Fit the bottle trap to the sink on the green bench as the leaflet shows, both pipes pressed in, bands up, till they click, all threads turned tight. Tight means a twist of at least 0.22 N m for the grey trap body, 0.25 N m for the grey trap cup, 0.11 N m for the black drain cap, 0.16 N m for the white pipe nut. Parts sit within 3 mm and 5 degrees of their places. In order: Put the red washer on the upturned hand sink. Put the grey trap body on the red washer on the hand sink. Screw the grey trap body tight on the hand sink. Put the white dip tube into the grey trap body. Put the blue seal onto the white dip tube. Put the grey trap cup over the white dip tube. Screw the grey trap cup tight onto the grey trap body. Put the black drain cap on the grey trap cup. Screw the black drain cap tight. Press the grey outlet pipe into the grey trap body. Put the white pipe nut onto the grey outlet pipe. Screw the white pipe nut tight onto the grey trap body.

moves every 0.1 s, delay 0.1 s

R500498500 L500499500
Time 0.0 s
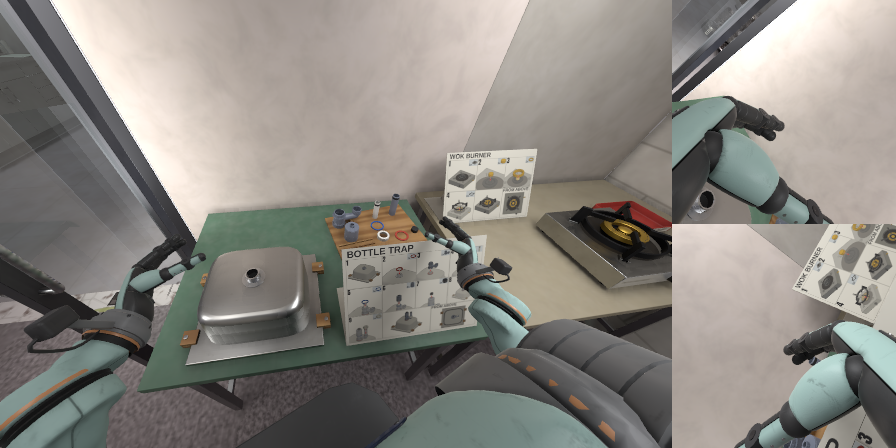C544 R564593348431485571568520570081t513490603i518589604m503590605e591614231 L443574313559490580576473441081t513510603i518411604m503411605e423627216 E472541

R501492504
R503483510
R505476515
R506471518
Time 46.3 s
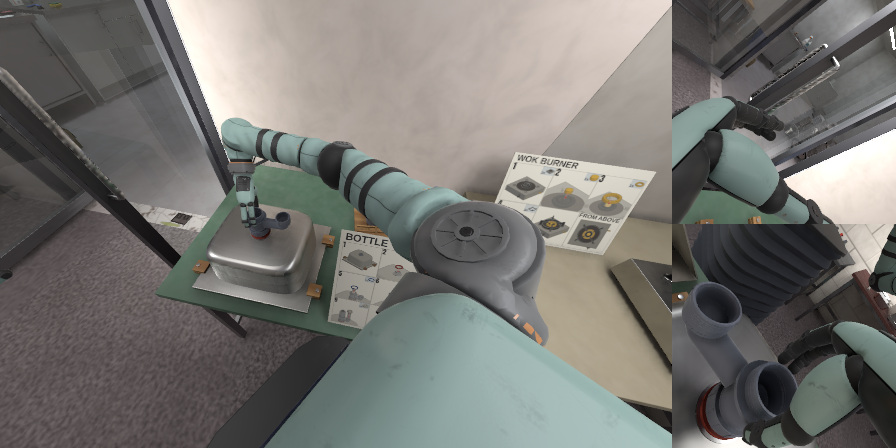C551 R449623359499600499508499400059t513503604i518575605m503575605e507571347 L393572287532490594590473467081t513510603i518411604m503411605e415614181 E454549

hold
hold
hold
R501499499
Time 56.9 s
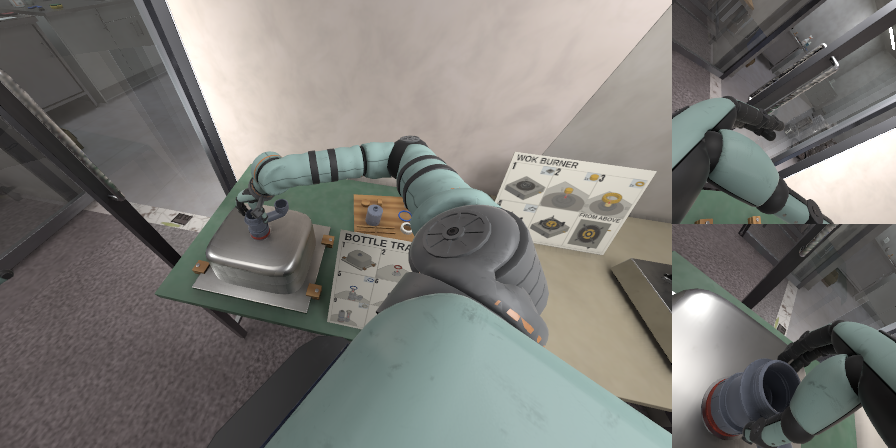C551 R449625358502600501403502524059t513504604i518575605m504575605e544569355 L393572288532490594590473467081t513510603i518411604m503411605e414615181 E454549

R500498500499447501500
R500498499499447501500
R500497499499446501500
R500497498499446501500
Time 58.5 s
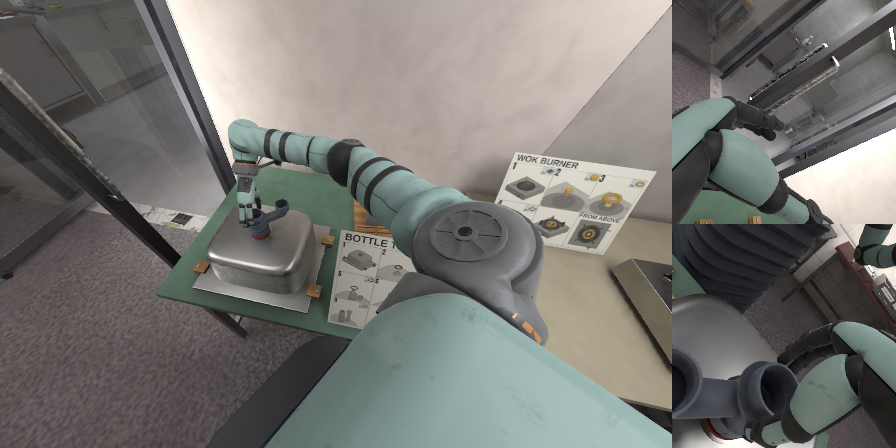C551 R449624359500600500491500400050t513508605i518571606m504570606e512571349 L393572287532490594590473467081t513510603i518411604m503411605e415615181 E454549

Rt500502500i500499500m500499500
Rt501511499i499497499m500496498
Rt502520496i499491498m500493497
Rt502524495i499487498m500490498
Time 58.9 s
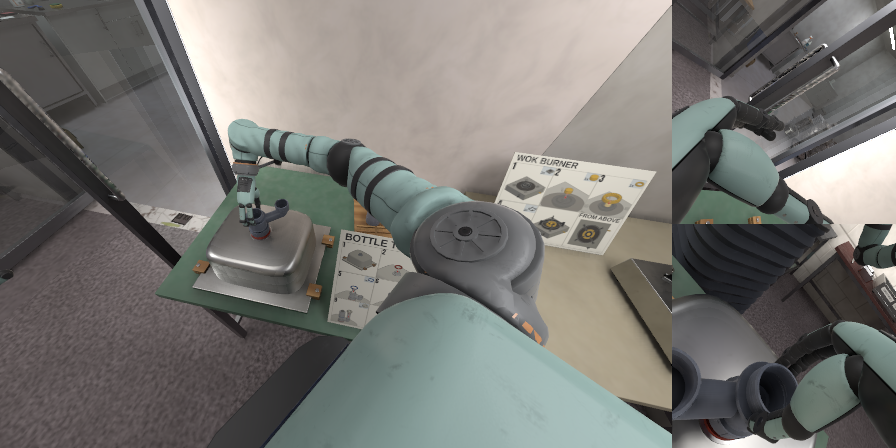C551 R449624359500600500491500400044t512512605i518567605m503569605e512571349 L393572287532490594590473467081t513510603i518411604m503411605e415615181 E454549

R501499499500501500500m500491498
R501499498500517500500i500486498
R501499498500538500500
R501499499500549500500
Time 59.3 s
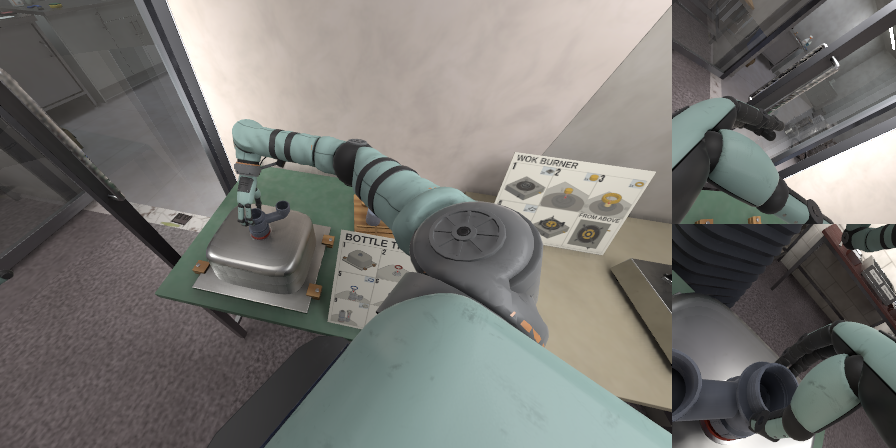C551 R449624358500600500464500407043t512512605i518566605m503569605e520572351 L393572287532490594590473467081t513510603i518411604m503411605e415615181 E454549

R501499499500553501500e551500509
R501499499501554501500
R501500499501554500500
R500500499500553500500
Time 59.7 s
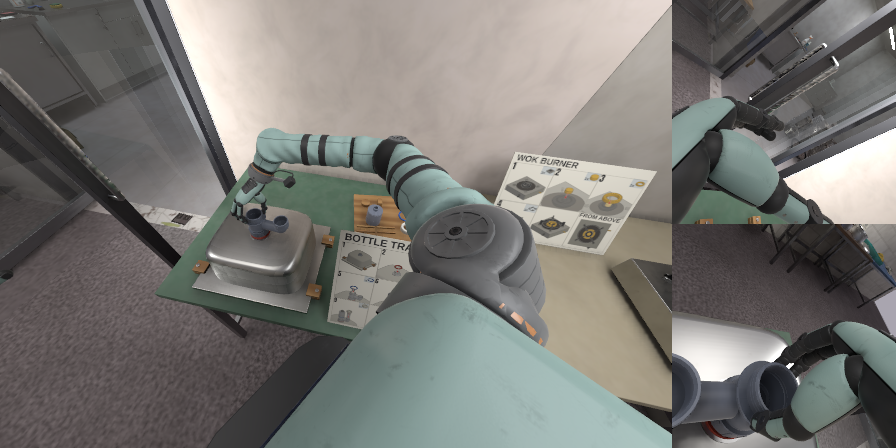C551 R448624359501600501407501462043t512513604i519567606m502569605e539570355 L393572287532490594590473467081t513510603i518411604m503411605e414614181 E454549

R500500498500552500500
R501500498500551500500
R500500498500551501500
R500500499500552501500
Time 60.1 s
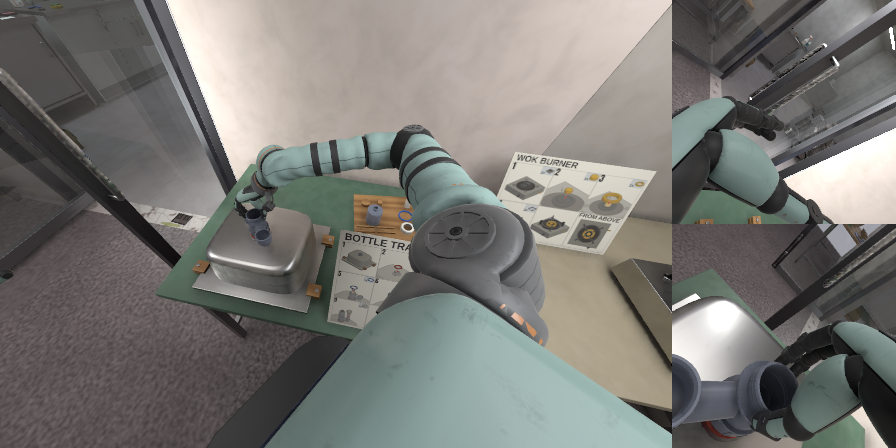C551 R448624359501600500408501539043t511513604i519567606m502569605e543567355 L393572288532490594590473467081t513510603i518411604m503411605e414615181 E454549

R500500499500553501500
R499500499501554500500
R499500500501555500500
R500500500501553500500
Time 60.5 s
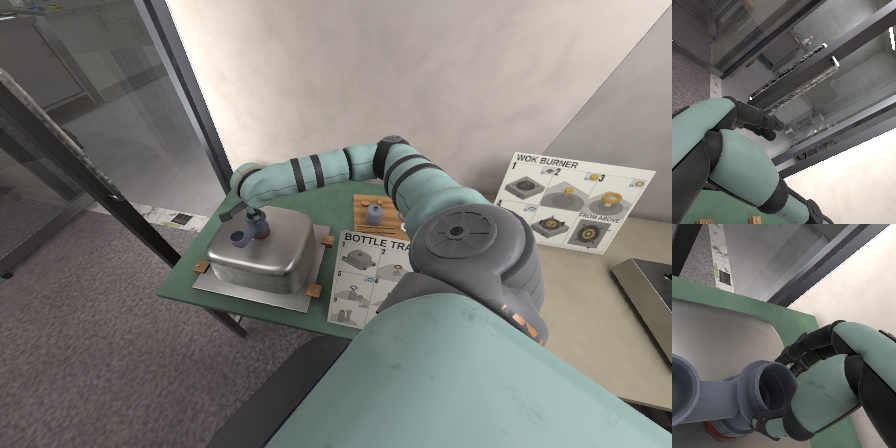C551 R448624359500600500465500594042t512513604i519567606m502569605e529573354 L393572288532490594590473467081t513510603i518411604m503411605e414615181 E454549

R500500500501551500500
R499499500501537500500
R499499500501516499500
R500499500501504499500
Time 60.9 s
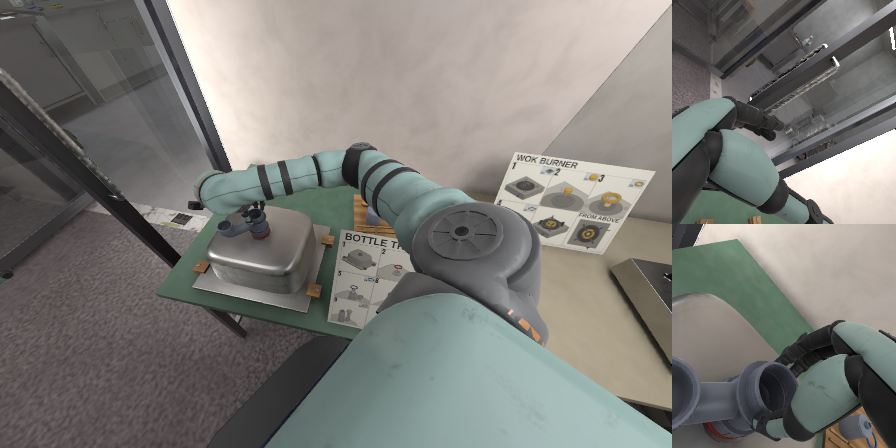C551 R448624359500600500517500598042t510513604i519567606m502569605e517574351 L393572288532490594590473467081t513510603i518411604m503411605e415615181 E454549

hold
Rt503521495i499487497
Rt501510499i499494499m501496499
Rt500499500i500501500m500501500
hold
Rt500499500i500502500m500502500
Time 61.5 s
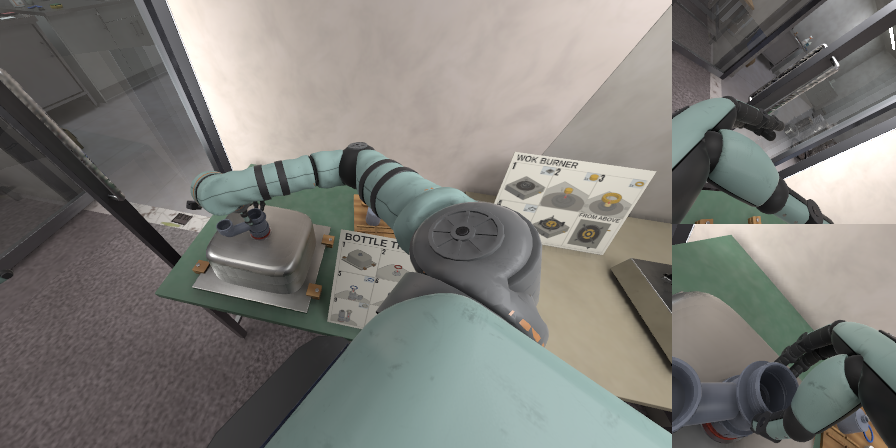C551 R448624359501600501518499598045t510511604i519567605m502569605e517573350 L393572288532490594590473467081t513510603i518411604m503411605e414615181 E454549

Rt500498500i500503500m500503500
Rt501497500i500505500m500504500
Rt502491500i500508500m500507500
Rt503491500i499505500m501504500
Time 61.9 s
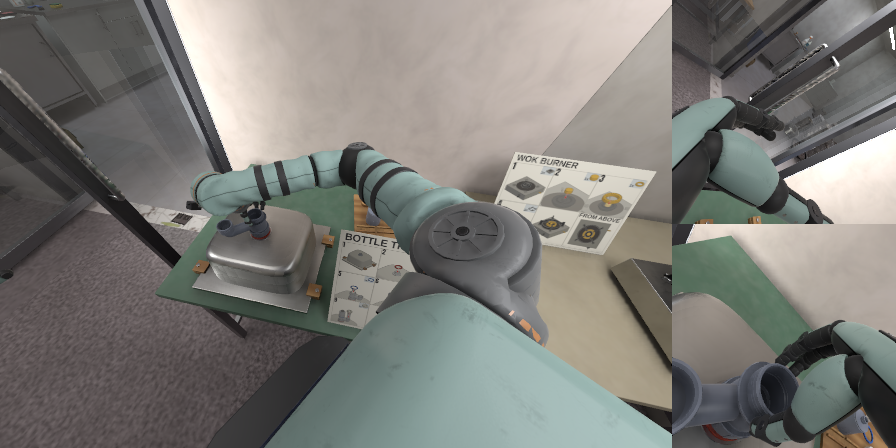C551 R448624359501600501518499598053t511507604i519573606m502574605e517573350 L393572287532490594590473467081t513510603i518411604m503411605e415615181 E454549

Rt502494500m501501500
Rt501499500
R501499499500487501500t500502500
R501499499499466501500
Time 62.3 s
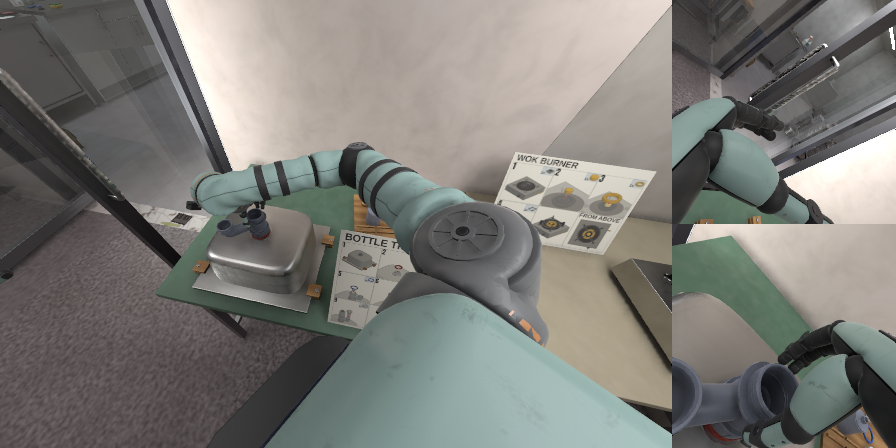C551 R448624359500600501510499599060t513502604i518575606m503575605e519574351 L393572287532490594590473467081t513510603i518411604m503411605e415615181 E454549

R502499499500452500500
R503498499500448500500e541494508
R502498499500448501500
R501499499500447501500
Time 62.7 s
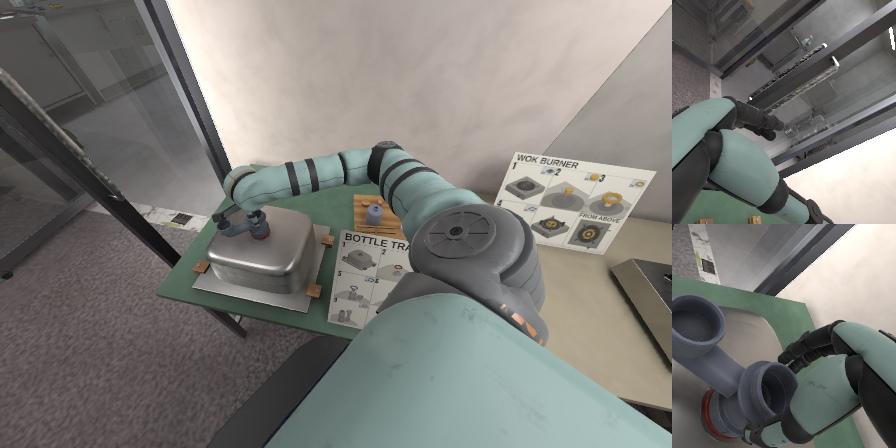C551 R448624358501600500440500580059t513504604i518575606m503575605e535573354 L393572287532490594590473467081t513510603i518411604m503411605e414614181 E454549

R501499499500447500500
R501498499499447500500
R502498500499448501500
R502497501499448501500
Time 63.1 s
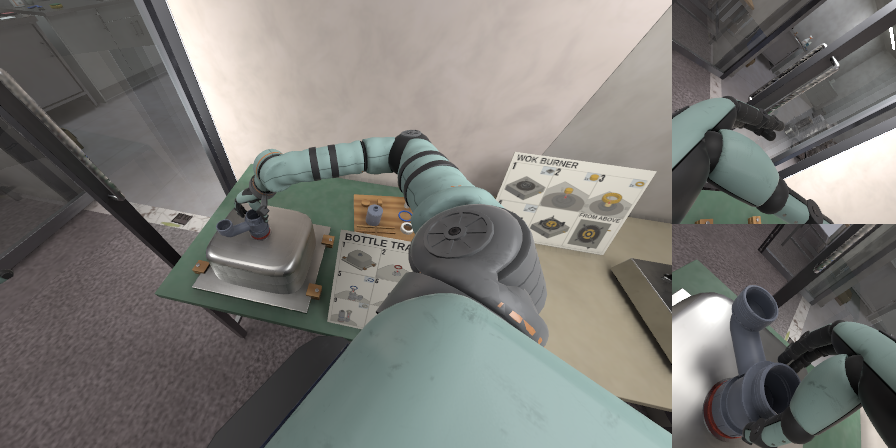C551 R449625358501600501401501512059t513504604i518575606m503575605e543567355 L393572288532490594590473467081t513510603i518411604m503411605e414615181 E454549

R501497501499448501500
R500497500498448501500
R500498499499448501500
R500498498499447501500
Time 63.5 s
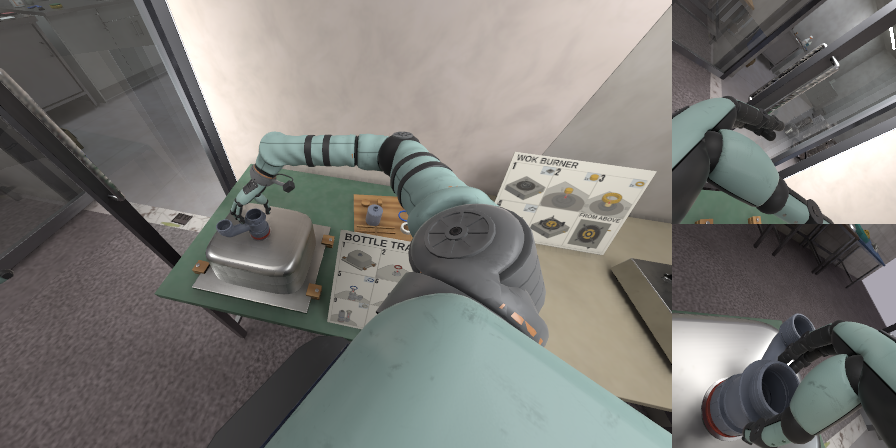C551 R449624358500600501421500438059t513504604i518575605m503575605e534571354 L393572288532490594590473467081t513510603i518411604m503411605e414615181 E454549

R500498498499447500500
R501498499500447499500
R501498499500448499500
R501498499501449499500
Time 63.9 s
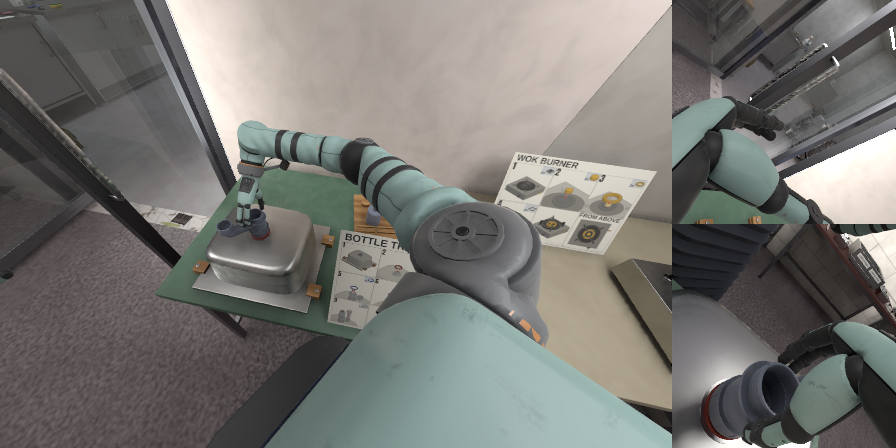C551 R449625359499600499489499401059t513504604i518575605m503575605e512571349 L393572287532490594590473467081t513510603i518411604m503411605e415615181 E454549

R501497498501462499500
R501497498501483499500
hold
hold
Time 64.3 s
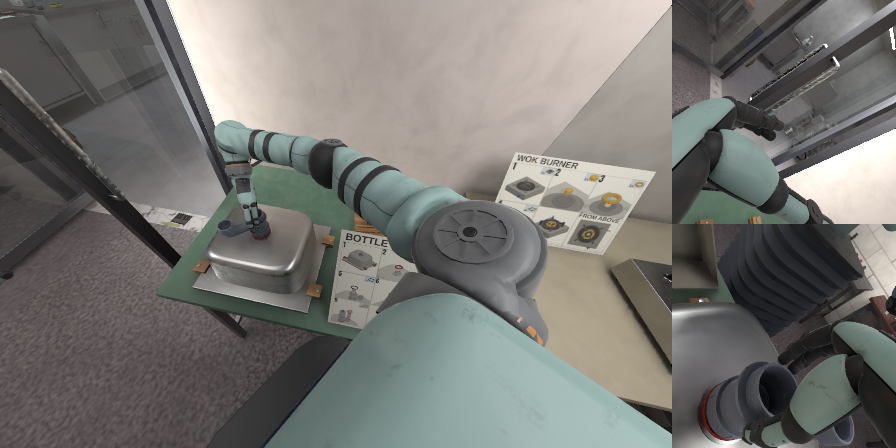C551 R449624359500600500523500403059t513504604i518575605m503575605e503569345 L393572287532490594590473467081t513510603i518411604m503411605e415615181 E454549

hold
hold
R500498499500499500500t500504500i500497500m500497500
Rt500509500i500492500m500491500
